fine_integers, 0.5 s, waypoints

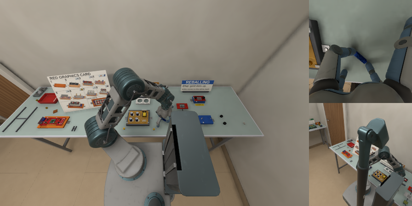R -134 -322 20, 0 0 -100, -80 60 0, 48, tips 0 -32 157, 129 0 133, 0 36 158, -77 0 158. Base. Head -90 52. Camera -60 88 746, 0 -62 -79, -100 0 0
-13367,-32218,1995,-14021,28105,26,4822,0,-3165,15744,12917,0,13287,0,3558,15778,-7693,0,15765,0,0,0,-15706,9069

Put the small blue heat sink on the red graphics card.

-13374,-32219,2006,-14021,28108,27,2497,0,-2504,15692,12948,0,13268,0,2074,15628,-7675,0,15765,-23,0,-1,-15702,9069
